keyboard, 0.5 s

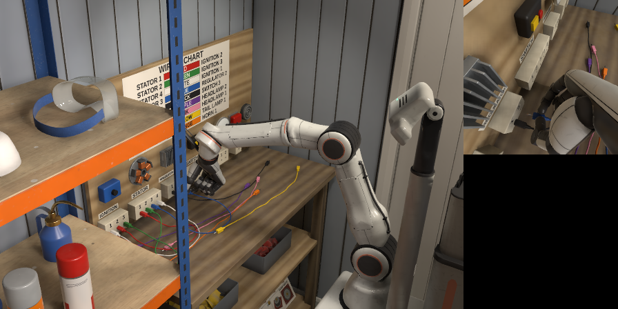R -146 960 1613, -55 83 -8, 49 40 77, 0, tips 24 53 154, 27 80 157, 10 64 90, -14 61 79, -31 59 72. Base. Camera 1011, 0 45 89, 100 -1 0

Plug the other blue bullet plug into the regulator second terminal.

> a2 f1 w2 k1 e2 l1
